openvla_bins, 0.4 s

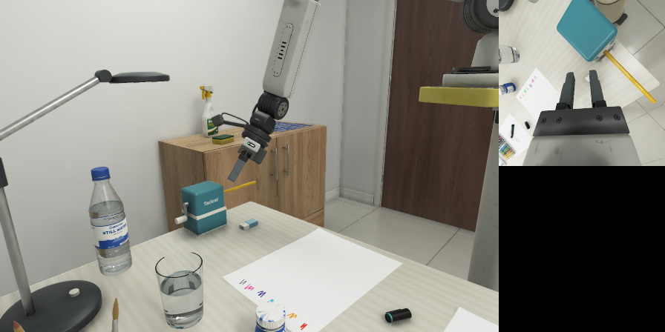R -38 23 752, -49 87 1, -4 -3 100, 23. Camera 351, -4 -96 -27

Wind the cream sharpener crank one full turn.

120 136 105 107 214 147 84
